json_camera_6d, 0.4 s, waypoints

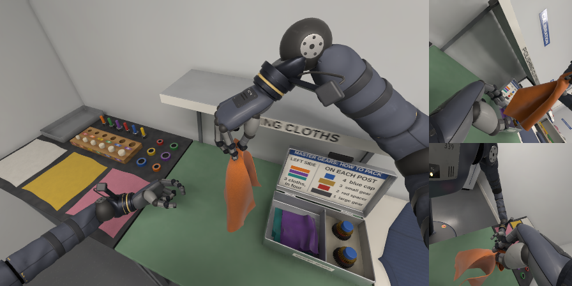R 42 18 396, 0 73 68, -97 16 -17, 0, tips 14 39 125, 25 48 125, 6 50 126, -11 43 56, -22 42 51. L -115 166 573, 93 22 -31, -38 63 -68, 35, tips 15 -22 125, 24 -72 125, 6 -72 125, -10 -40 66, -21 -39 59. Head 0 43. Camera 721, 0 -73 -68
{"right": {"position": [0.042, 0.018, 0.396], "rotation": [0.228, 0.664, -0.713, -0.974, 0.156, -0.166], "gripper": 0.000, "thumb": [0.014, 0.039, 0.125], "index": [0.025, 0.048, 0.125], "middle": [0.006, 0.050, 0.126], "ring": [-0.011, 0.043, 0.056], "little": [-0.022, 0.042, 0.051]}, "left": {"position": [-0.115, 0.166, 0.573], "rotation": [-0.046, -0.744, -0.667, -0.375, 0.631, -0.679], "gripper": 0.035, "thumb": [0.015, -0.022, 0.125], "index": [0.024, -0.072, 0.125], "middle": [0.006, -0.072, 0.125], "ring": [-0.010, -0.040, 0.066], "little": [-0.021, -0.039, 0.059]}, "head": [0.000, 0.750]}

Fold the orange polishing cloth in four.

{"right": {"position": [0.041, 0.011, 0.389], "rotation": [0.314, 0.647, -0.695, -0.949, 0.215, -0.229], "gripper": 0.000, "thumb": [0.018, 0.070, 0.111], "index": [0.019, 0.034, 0.118], "middle": [0.005, 0.034, 0.117], "ring": [-0.011, 0.043, 0.055], "little": [-0.022, 0.041, 0.051]}, "left": {"position": [-0.069, 0.172, 0.591], "rotation": [-0.184, -0.771, -0.610, -0.400, 0.625, -0.670], "gripper": 0.035, "thumb": [0.015, -0.022, 0.125], "index": [0.024, -0.072, 0.125], "middle": [0.006, -0.072, 0.125], "ring": [-0.010, -0.041, 0.066], "little": [-0.021, -0.039, 0.059]}, "head": [0.000, 0.750]}
